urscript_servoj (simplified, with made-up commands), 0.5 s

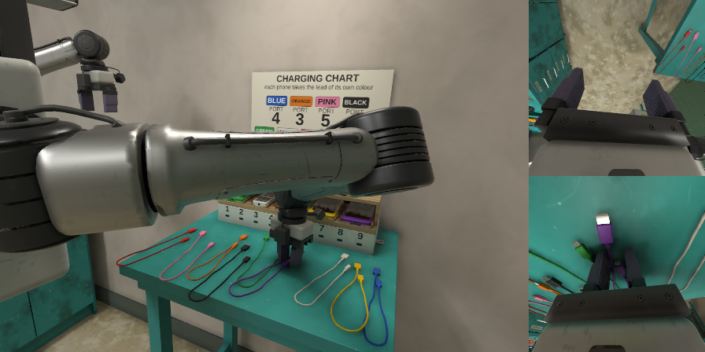R joints 96 44 -119 101 90 -65 62, 521 -248 12, 0 0 -100, -11 -99 0, 27. L joints 127 68 -97 112 114 -110 57, 400 366 358, 0 1 -100, 16 -99 -1, 94. Torso joints 249. Base. Camera -54 -552 383, 80 54 -24, 56 -82 3
right: servoj([1.6841, 0.7636, -2.0840, 1.7583, 1.5719, -1.1261, 1.0790])
right: rq_move(183)
left: servoj([2.2248, 1.1842, -1.6906, 1.9596, 1.9944, -1.9256, 0.9955])
left: rq_move(0)
set_torso([0.249])
set_base([0.000, 0.000, 0.0000])

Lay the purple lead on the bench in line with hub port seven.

right: rq_move(223)
set_base([0.000, 0.000, 0.0001])
